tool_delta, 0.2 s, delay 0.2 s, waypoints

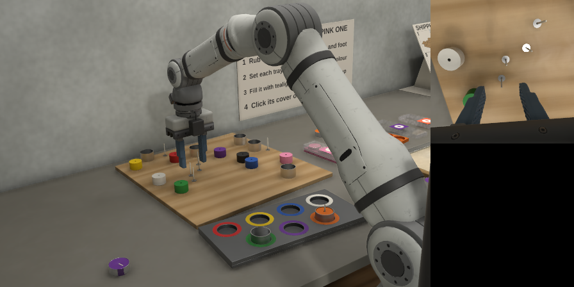R -84 458 1137, 0 100 0, 85 0 53, 48. Base. Camera 529, -2 35 94, 100 6 0

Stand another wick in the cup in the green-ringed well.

R500499513500500500465 B500500500
